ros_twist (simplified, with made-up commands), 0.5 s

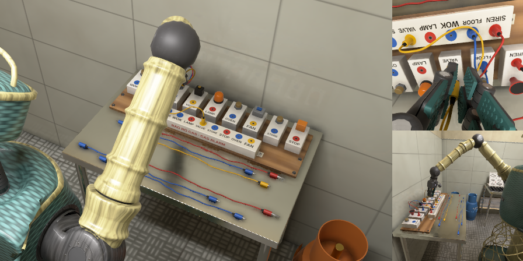R 860 -13 1050, 26 -6 -96, 35 94 4, 13. Base. Camera -319 -665 2198, 62 30 -72, 47 -88 4

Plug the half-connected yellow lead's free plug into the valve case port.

twist: {linear: {x: 0.070, y: -0.033, z: -0.180}, angular: {x: -0.08, y: -0.08, z: 0.05}}
gripper: {position: 0.000}
cmd_vel: {linear: {x: 0.000, y: 0.000}, angular: {z: 0.000}}
